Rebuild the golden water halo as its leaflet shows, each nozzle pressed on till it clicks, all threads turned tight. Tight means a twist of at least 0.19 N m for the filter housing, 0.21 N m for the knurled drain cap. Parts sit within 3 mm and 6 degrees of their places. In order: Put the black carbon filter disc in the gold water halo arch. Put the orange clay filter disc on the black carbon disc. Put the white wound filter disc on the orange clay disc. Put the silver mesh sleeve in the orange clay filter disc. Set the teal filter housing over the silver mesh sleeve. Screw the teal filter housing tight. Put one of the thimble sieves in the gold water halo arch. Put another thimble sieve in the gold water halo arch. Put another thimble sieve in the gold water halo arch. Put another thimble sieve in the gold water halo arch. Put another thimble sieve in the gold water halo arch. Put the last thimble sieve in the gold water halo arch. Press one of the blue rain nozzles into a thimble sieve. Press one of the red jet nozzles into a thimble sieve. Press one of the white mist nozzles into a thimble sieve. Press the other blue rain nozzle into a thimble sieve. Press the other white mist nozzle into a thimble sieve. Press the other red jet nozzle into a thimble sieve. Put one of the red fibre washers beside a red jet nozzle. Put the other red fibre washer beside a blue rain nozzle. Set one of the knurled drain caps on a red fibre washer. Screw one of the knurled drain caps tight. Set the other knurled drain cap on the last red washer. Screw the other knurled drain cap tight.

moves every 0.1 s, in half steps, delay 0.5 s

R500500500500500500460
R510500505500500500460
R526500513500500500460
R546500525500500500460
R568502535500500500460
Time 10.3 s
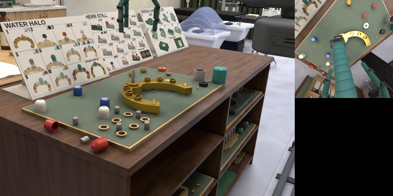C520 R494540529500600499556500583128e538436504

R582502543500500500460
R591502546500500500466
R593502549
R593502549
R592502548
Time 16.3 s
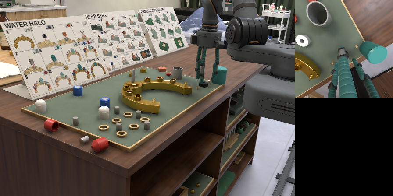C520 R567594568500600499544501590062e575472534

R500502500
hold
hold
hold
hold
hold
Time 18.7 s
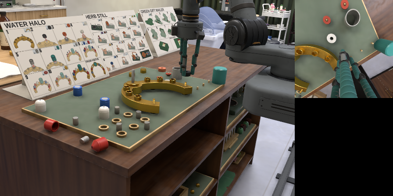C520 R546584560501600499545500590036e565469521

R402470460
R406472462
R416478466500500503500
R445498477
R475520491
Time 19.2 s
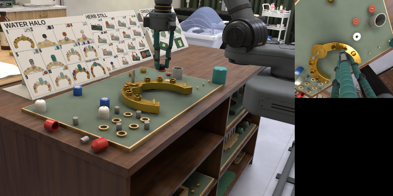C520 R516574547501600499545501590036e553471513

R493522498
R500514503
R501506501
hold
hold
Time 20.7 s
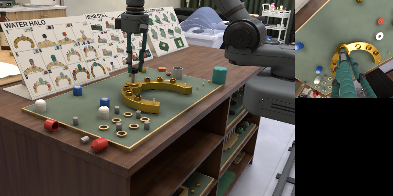C520 R493578538500600499545501589036e539479511

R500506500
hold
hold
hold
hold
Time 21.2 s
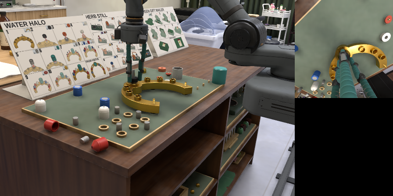C520 R493586538501600499545501589036e536482512

R501482501
R501462501
R500438500
R503426506500500500515
R512438536
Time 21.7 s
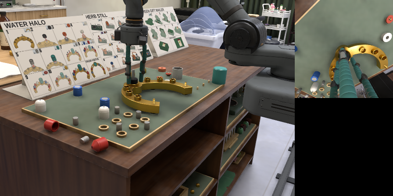C520 R493587538500600499545501590047e536482512

R522460567
R528488591
R531510600
R532520601
R535520601
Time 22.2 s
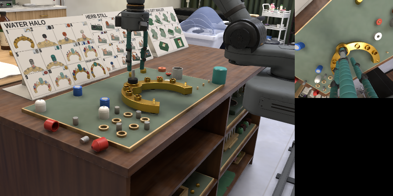C520 R494575538500600499545501589047e540478511

R534518603
R532518601
R532518601
R532518601
R530518596
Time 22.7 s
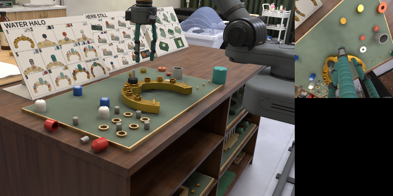C520 R502572564501600498545501590062e544481526

R526516586
R521512566
R514508544
R506502521
R500500506
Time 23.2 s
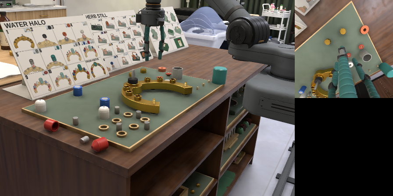C520 R511577592501600498545502590062e547492547

hold
hold
B500499500
B500490500
B501475500
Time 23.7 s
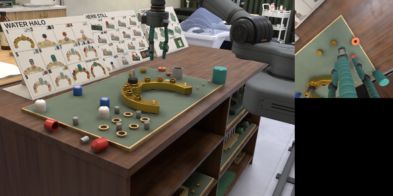C520 R515580605500600498544502590062e550503559

B501462500
B501458499
B501465499
B500480500
hold
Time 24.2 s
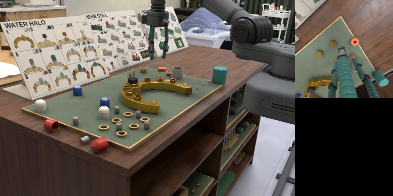C520 R516580607500600499544501590062e551503560

hold
hold
hold
hold
hold
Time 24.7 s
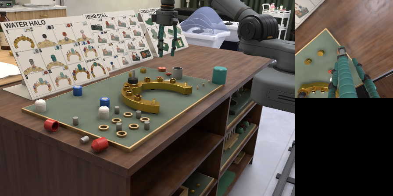C520 R527580622500600498545502589062e561503576

hold
R500512500
R499524501
R497526500
R497522500
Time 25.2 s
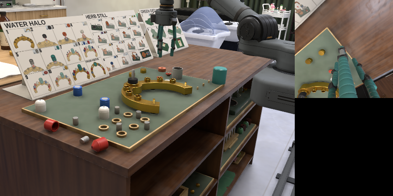C520 R526580621500600499545501589062e561503575

R497516500
R497510500
hold
R500500500
hold
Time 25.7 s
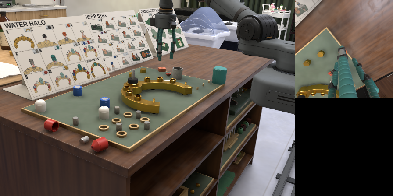C520 R525584621500600499545501589062e560504575

hold
R499516499
R497530497
R499538499
R500538500
R500534500
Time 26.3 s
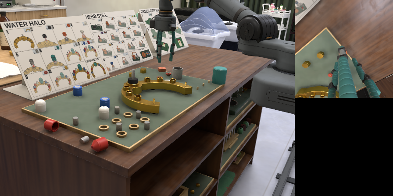C520 R525586621500600499545501589062e560505575

R500526500
R500514500
hold
hold
R500500500500500500471
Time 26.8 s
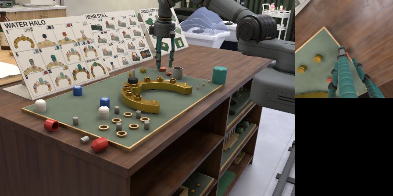C520 R525595621500600498545501589062e559507575

hold
hold
hold
hold
hold
hold
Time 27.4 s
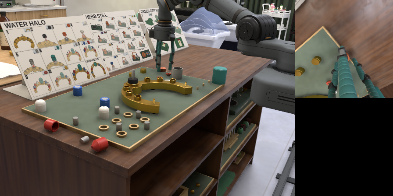C520 R525597621500600499545501589062e558508576

hold
R500500500500500500495
hold
hold
hold
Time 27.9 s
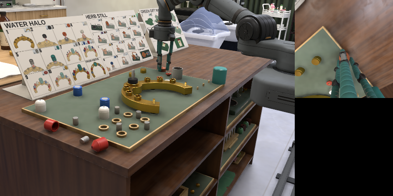C520 R525597621500600498545501589037e558508576

hold
R500482500
R497464494
R488456467
R475460436
R466466414
R463470403
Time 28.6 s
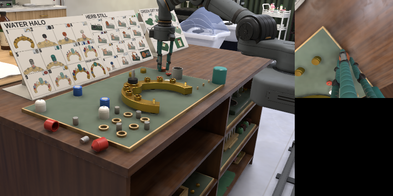C520 R525597621500600498545501589036e558508576

R465472401
R463472403
R463472403
R462472401
R462474401
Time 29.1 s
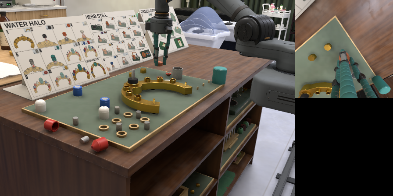C520 R519587606500600499545501589036e556497566

R462474401
R463472403
R463472403
R462472401499500501500
R463474403
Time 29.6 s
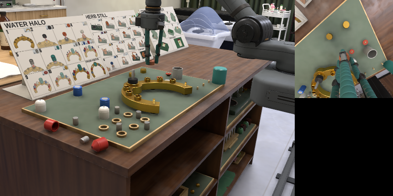C520 R510579582500600499545501589036e552485546

R464474410
R468480420
R480502450
R491522479
R497524497
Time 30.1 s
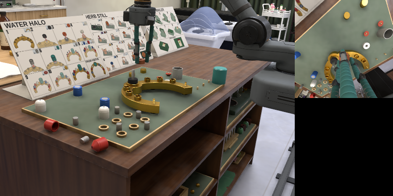C520 R498571552499600499545501589036e549479528

R500514503
R500506500
R500502500
hold
hold
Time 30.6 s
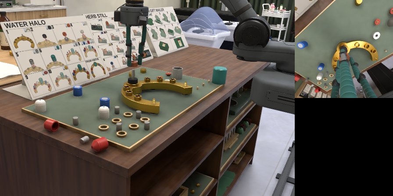C520 R493570538500600499545501589036e546478518

R503508500
R504516499
R503526497
R500530500501498499500
R500532500
R500530500500500500500e489512497
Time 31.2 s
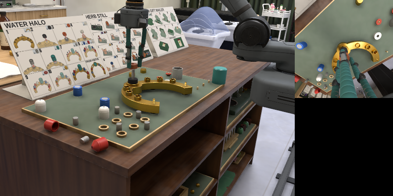C520 R493572538500600499545501589036e545479519

R499522499
R499512499500500500510
R500506500
hold
R500500500
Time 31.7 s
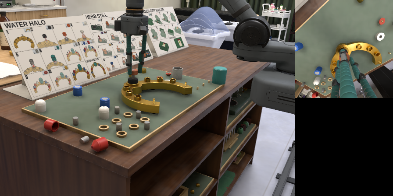C520 R493579538501600499544501590036e543481519

hold
hold
R500482500
R501460501500500500515
R507438504
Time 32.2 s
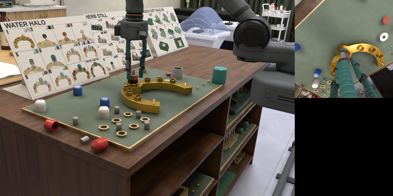C520 R493583538501600499544501590046e542482519

R515432513
R541466538
R568510560
R579534572
R580536570
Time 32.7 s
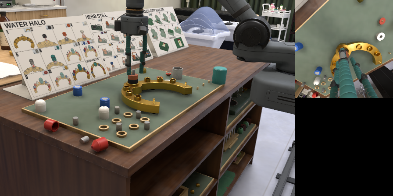C520 R494577538500600499544501590049e544481518

R579536569
R579536569
R575540564
R566544559
R544546538
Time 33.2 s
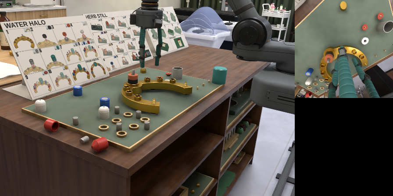C520 R508575551500600499544501590062e553475524

R521544519
R505532506
R501518501
hold
hold
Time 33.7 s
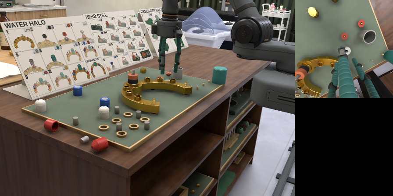C520 R528586569500600498544502590062e561475536

R500500500
hold
R500502500
R500512500
R501522499
R500522497
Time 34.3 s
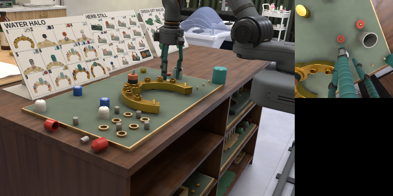C520 R530592570500600499544501590062e560477540

R499518499
R500510500
hold
hold
R500500500500500500471
hold
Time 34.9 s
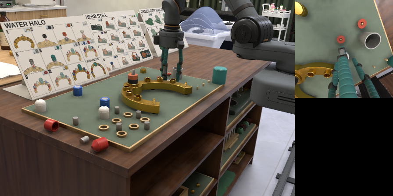C520 R530596570500600498544501590062e558479541

hold
hold
hold
hold
hold
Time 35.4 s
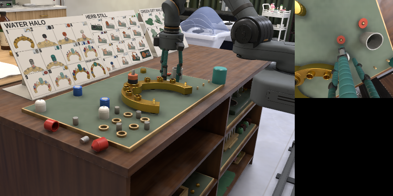C520 R530597570500600499544501590060e558479542

hold
R500482500500500500496
R499460499
R488440487
R472432474
R450440456
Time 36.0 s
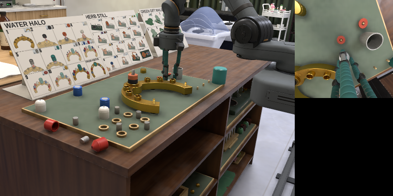C520 R530597570500600499544501590036e558479542

R431454441
R423462433
R421464431
R421462431
R424462434
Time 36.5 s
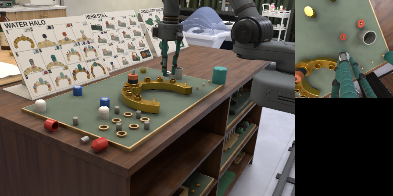C520 R527585567500600499544501590035e561474536

R430466437
R437472444
R459496465
R481520485
R496524498
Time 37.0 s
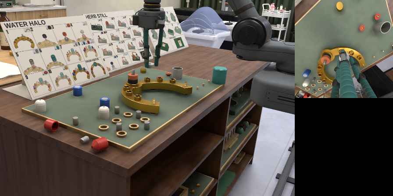C520 R507573550501600499544501590035e553475524

R500514503
R500506500
hold
hold
R501500501
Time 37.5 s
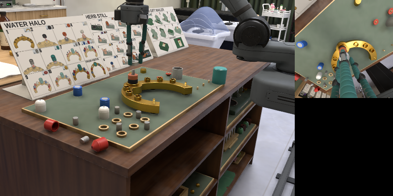C520 R494569538501600499544500590035e546479518

R501502501
R501508501
R500516500
R500526500
R500530500
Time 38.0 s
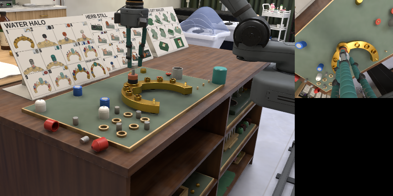C520 R493572538501600499544501590035e545479518

R500522500
R500512500501500501511
R501506499
hold
hold
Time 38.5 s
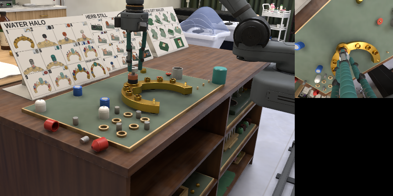C520 R494576538501600498544501590035e544480519

hold
hold
R500482500
R501466501500500500523
R517462512500498500500
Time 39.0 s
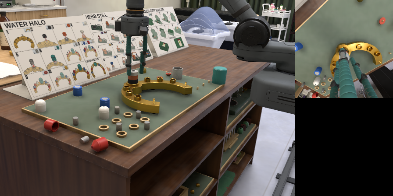C520 R494579538500600499544501590047e544480519

R537470525e528480504
R560488543499498499500
R576506552499496499500
R583514559499494499500
R585514560500494500500
R585514558501496499500
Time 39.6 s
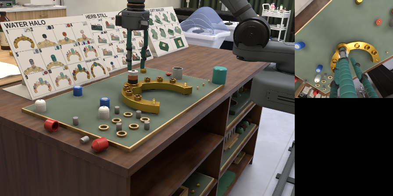C520 R494574538500600499544501590048e547478519

R583514556500496497500
R583514559500494497500
R585516560
R585514558500496500500
R582514558500494500500
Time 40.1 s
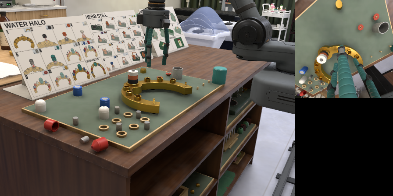C520 R515574553499600499540502592070e559472525

R583514559500494497500
R583514559500496497500
R579514555501496499500
R572512550501496499500
R555510538
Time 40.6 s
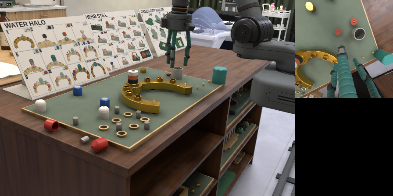C520 R538578569499600499536502593070e570469534

R537508525
R521508513500498500500
R507508504
R501506501
hold
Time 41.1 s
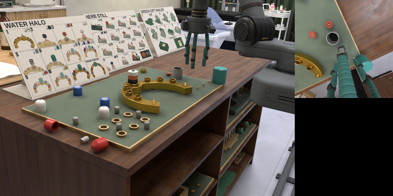C520 R560581584500600499531501595070e580469545

R500500500
hold
R497500500
R483496502
R466494508
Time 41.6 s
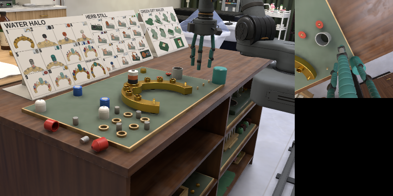C520 R565584588500600498530502595070e583470549

R445492511
R427488513
R419486513
R425490513
R445502511
R466512508
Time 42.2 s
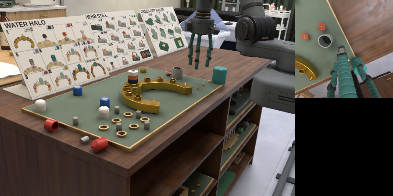C520 R563583588500600499530501595070e581471549

R484514504
R494510500
R500506500
hold
hold
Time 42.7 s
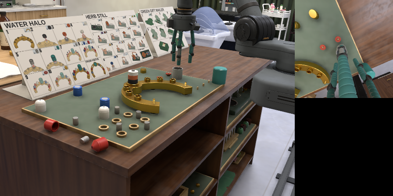C520 R544580592501600498530501595070e571476552

hold
R501516499
R501534499
R501538499
R501532501
